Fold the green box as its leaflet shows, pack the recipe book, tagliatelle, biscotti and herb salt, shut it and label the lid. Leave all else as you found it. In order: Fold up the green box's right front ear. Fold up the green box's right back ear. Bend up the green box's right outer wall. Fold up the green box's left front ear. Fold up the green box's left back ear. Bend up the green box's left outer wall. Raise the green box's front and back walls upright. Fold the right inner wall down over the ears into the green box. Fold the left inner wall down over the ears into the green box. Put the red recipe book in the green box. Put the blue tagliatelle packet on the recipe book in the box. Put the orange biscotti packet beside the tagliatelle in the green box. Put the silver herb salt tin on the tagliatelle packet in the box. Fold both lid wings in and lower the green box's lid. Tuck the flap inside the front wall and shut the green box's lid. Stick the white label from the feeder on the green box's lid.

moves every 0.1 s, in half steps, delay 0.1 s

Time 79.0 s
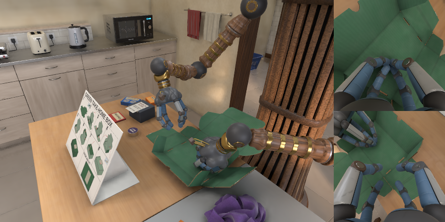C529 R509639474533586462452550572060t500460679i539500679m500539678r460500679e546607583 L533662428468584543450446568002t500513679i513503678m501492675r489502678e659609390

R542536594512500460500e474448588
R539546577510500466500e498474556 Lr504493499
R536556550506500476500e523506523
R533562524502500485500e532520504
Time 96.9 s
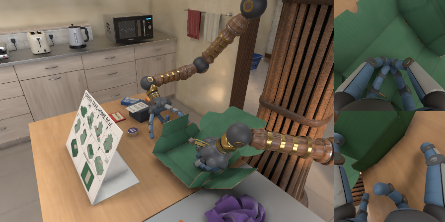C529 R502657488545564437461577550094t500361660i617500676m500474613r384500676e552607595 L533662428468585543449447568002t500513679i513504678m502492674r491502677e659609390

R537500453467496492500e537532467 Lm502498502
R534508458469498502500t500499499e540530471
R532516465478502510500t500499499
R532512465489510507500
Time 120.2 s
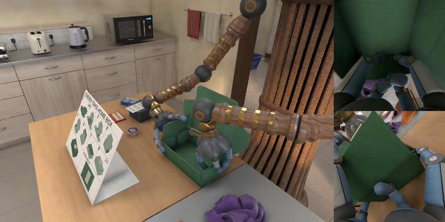C529 R511654457554533422482594527098t500359658i598496679m500477616r408500678e554614576 L548655412528596497512499599000t500531686i532502685m499528609r501487668e623575371

L508522492492508494500
L510526491t500499499m502498505
L510530491496502493500t500497499m503496509
L512534491t500495499m505495513
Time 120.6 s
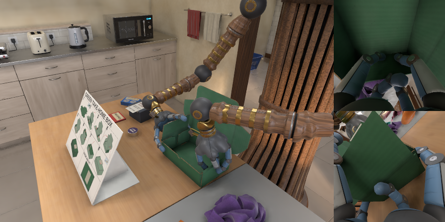C529 R511654457554533422482594527098t500359658i597496679m500477616r408500678e554614575 L547655412529595494516501599000t500534685i532504685m498528608r501488668e620574372

L513538493t500490498m505496514
L513540493t500486497e489504511
Lt500483495
L512540491494504493500
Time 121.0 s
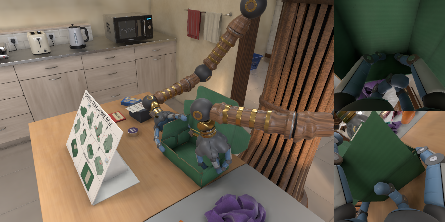C529 R511654457554533423482594527098t500359658i598497679m500477616r408500678e554613575 L547655412529595494515501599000t500534686i531505684m499528606r501489667e620574372

hold
hold
Ri493506500m501495495r512499501
Rm501494495r517499502
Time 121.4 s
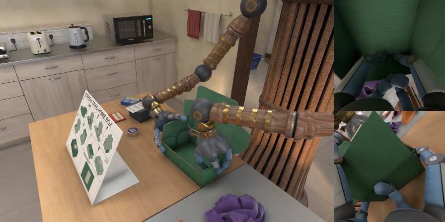C529 R511654457554533423482594527098t500359658i598497679m500477616r408500678e554613575 L547655412529596495516501599000t500534686i531505684m499528606r501489667e620573371

hold
Rm501496496r517497501
Ri493503501m500499498r517496501
Rm500502501
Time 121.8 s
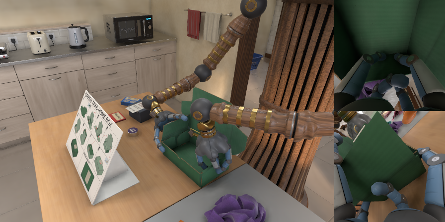C529 R511654457555533423481594527092t500359658i599501678m501470610r414501679e553613575 L547655412529596495515501599000t500534686i531504684m499529605r501489667e620573371

hold
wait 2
L514544490
L514546490
L514550490
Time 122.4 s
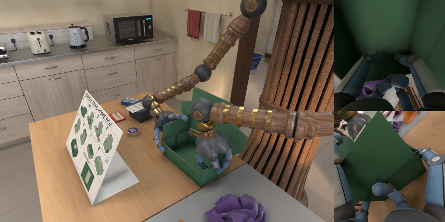C529 R512654457555533423480594526094t500359658i600502678m501472611r415500679e553613575 L547655412529596495515501599000t500534686i531504684m499529605r501489667e620573371

L514552490
R501500498500500500500i492503501m499503504r501500499 L501502498500500500500
Rm498504506
Ri493504501m497505507r502501498 L503508497t500499499m500497506
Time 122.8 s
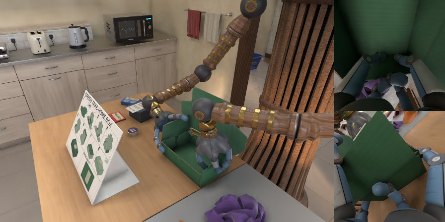C529 R511654457555533423480594526095t500359658i599503678m500474612r413498679e553613575 L547655411527596497514499599000t500531685i531503684m500529608r501488667e622574371

Rm498505507r505502499 Lt500501498m500495510
Ri494503501m499503504r510502500 Lm500495511
R502500501i494503500m502499499r514502501 Lt500498497m500496513
Lt500496497m500496513
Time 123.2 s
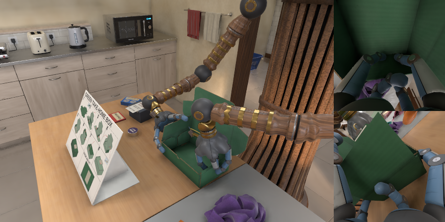C529 R511654457555533423480594526099t500359658i599505677m498478618r412501678e554614575 L547655411527596495515501599000t500533684i531504684m500528607r501488667e622574371

L506502498504504499500t500493498m501496514
L508496490513506503500
Rm500497497r502499501 L507494488513504503500
Ri493503501m500496495r503499502 Lt500497501m500496506
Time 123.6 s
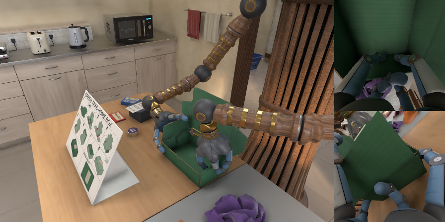C529 R512654457555533423480595526097t500359658i599505677m500476615r414500678e554614575 L547654410525597501517495598000t500533684i530503684m500529610r501489667e625575369

Ri493504500m500495493r504499502 Lt500495501m500494507
Rm500496493r508501502 Lt500493501
Ri495504500m500498496r512501501 Lt500491499m499495509
Ri494503500m500501501r513502501 Lt500499499i484495494m499495513r513511490
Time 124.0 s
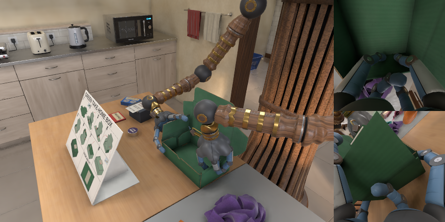C529 R512654457555533423480595526092t500359658i597507676m500471608r412499680e554614575 L547654410525597502517494598000t500532687i529503684m500526610r501489668e625575369

Lt500505498m500496513r513511489
Lt500510499
Lt500510498i486494494m502496512r514509488
Lt500507498m503496512
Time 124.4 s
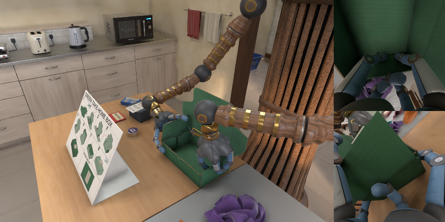C529 R512654457555533423480595526093t500359658i598508676m500472610r413500680e554613575 L547654409526597502518494598000t500539685i529505685m499526613r501492668e625575369

Lt500498499m504496511
hold
hold
hold
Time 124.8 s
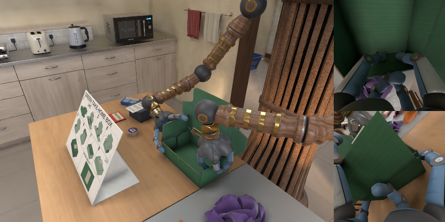C529 R511654457555533423480594526094t500359658i598508675m500472610r413500680e553613575 L547654409525597502518494598000t500539684i531505685m501526613r503492667e626574369

hold
Lt500484498i483494494m499500500r512510490
Lt500486499i483493494m498501499r513510489
Lt500486499
Lt500480495i485493494
Lt500474490i485494494m500500501
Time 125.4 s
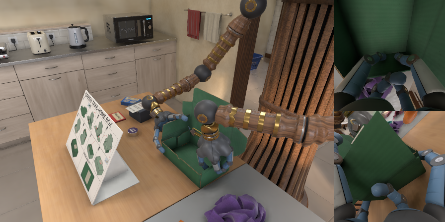C529 R511654457555533423480594526094t500359658i598508675m500472610r413500680e553613575 L547654410526597502517493598000t500534686i530504685m499526612r502492667e625575369

Lt500471487m501500501
hold
Lt500482491m502499501
Lt500473486i485497494m502498502
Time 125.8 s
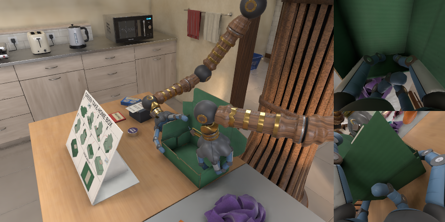C529 R512654457555533423480594526094t500359658i598508675m500472610r414500680e554614575 L547654410526597503517493598000t500528685i529501685m499527612r503488666e626575369

Lt500471485i485496494m503497504
Lt500471484m504496506
Lt500471484i485496494m504496508r511515491
L504502499t500470483m503497511
L504508499490506492500
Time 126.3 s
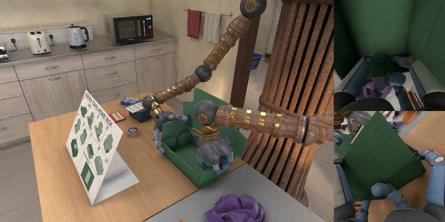C529 R512654457554533423480595526094t500359658i598508675m500472610r414499680e554614575 L547654410525597502517493598000t500526683i529499685m501525610r504487666e626575369

L504514499482508488500e451482517
L506522498482506488500t500484493i486496494m498500504
L507526496t500476489i485496494m498501505
L509530494494506493500t500475487i485495494m497501506
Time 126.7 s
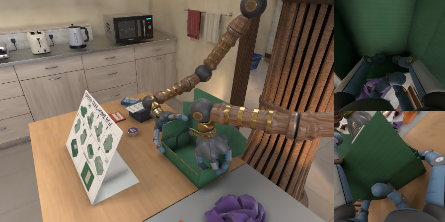C529 R512654457554533423480595526094t500359658i599508675m500472610r414499680e554614575 L547654410529595495518500598000t500525683i528500684m500526611r503486666e620572371

L511534493495506495500t500475488m498499508
L513538493m499497510
L513542493m502495512
hold
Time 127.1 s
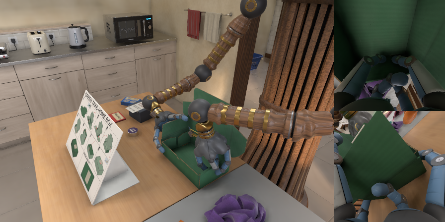C529 R512654457555533423480595526094t500359658i599508675m500472610r415499680e554613575 L546655410530595494519500598000t500523683i526499683m498529610r501485666e619572372

L514540490495504495500t500487494m504495506
Lt500484492m505494507
Lt500481491
Lt500477489m505495512
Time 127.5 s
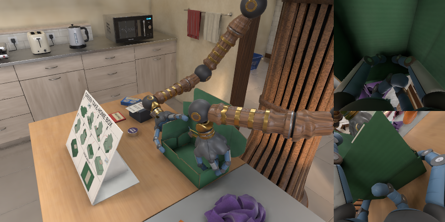C529 R512654457555533423480595526094t500359658i598508675m500472610r415499680e554613575 L546656410530595493519501598000t500524683i526500683m498527607r501486666e619573372

Lt500475488m505496514
L512536491
L509528495504504499500
L508520500514504505500
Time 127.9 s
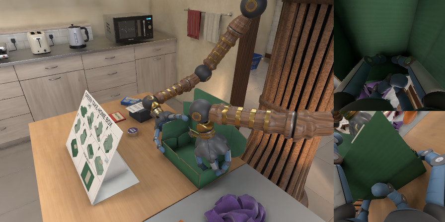C529 R512654457555533423480595526094t500359658i598508675m500472610r415499680e554613575 L546656410529596494519500598000t500522683i525499683m499527607r501485666e619573372

L508518498519504507500
L509520495523504510500t500494496i487497494m500497510e544518488
L509520494526504512500t500496497i486497494m498496514
L507520494526502512500i486496494m496496514
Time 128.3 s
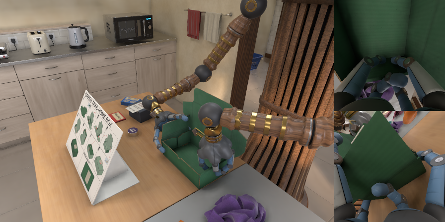C529 R512654457555533423480595526094t500359658i597508675m500472610r414500680e554614575 L547656410519598510520487597000t500522683i524497683m501528606r502485665e629576368

L506518500517502508500t500492496i486495493m495496514
Lt500488494i486494493
Lt500484492m498495514
hold
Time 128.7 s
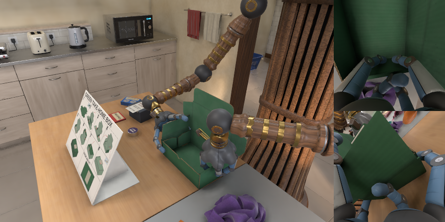C529 R512654457555533423480594526094t500359658i597509675m500472610r414500680e554614575 L547656409513597519521479595000t500524683i524498683m497528610r503488665e637580367

Ri501500502m500502504r492500500
Ri503500501m500504507r493500500
Rm500505509r493500500
Ri505500500m500505508r494500500
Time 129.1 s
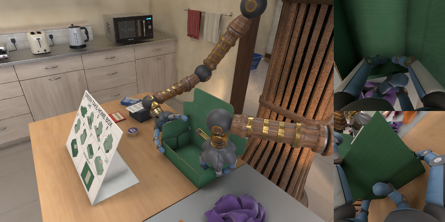C529 R511654457555533423480594526096t500359658i599509677m500475614r409500680e554613575 L547656409513597519521478595000t500523683i523498683m497528610r503487665e638580367

Ri506500500m500503505r495500500
Ri506500499m500499500r495500500
Ri506500499m500496494r495500500
Ri506500499m500495492r495500500
